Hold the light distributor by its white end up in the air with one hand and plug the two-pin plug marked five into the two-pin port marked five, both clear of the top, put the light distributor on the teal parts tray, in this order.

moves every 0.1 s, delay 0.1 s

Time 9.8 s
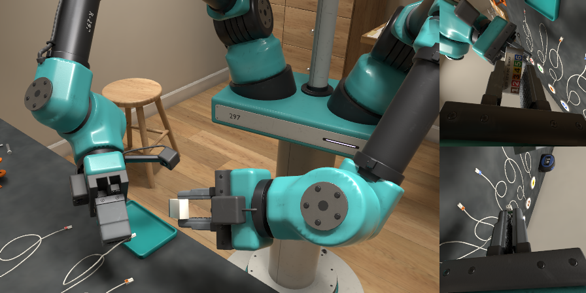C531 R466605361538543418518410461005 L489594365418535545495574433024

R505496503502482481500 L483498509476525504500
R506497505504482485500 L484500510478523504500
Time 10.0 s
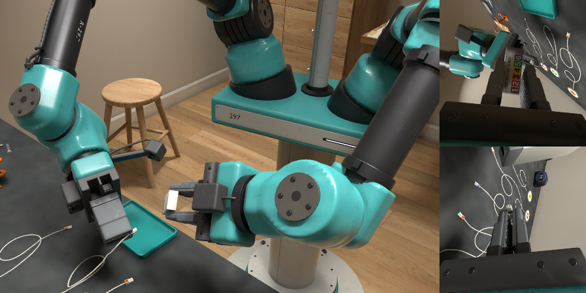C531 R467604362555537425510408462005 L486593367426542552479560422024

R506498505505484488500 L485500510481520504500
R505498504506487491500 L487500507486515503500
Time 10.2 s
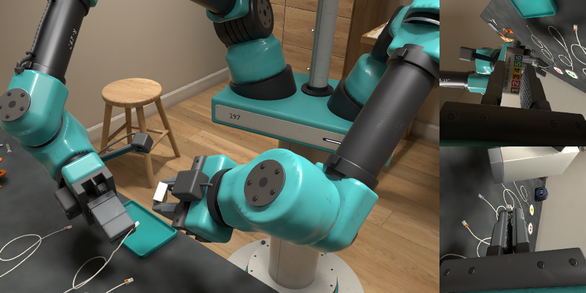C531 R468604363564534432507408460005 L483593369432547556468550419024

R504498503505491495500 L490500506490510502500
R503498502502494498500 L494500504494506501500
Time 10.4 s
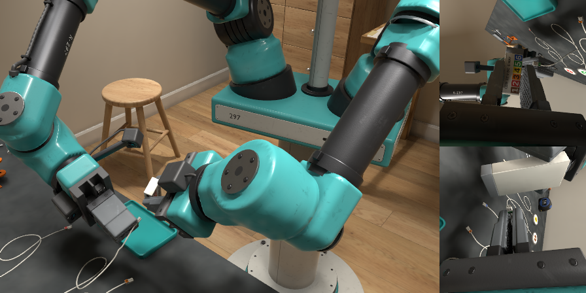C531 R469603364572533439505410457005 L481593370436551558459541419024

R503498501501498499500 L498500501498503500500
R501499500 L499500500499501500500
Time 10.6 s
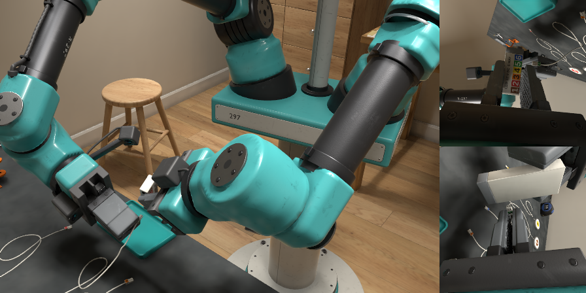C531 R470603364574533442505411456005 L480594371439553559455538419024

R500499500500500500500
hold
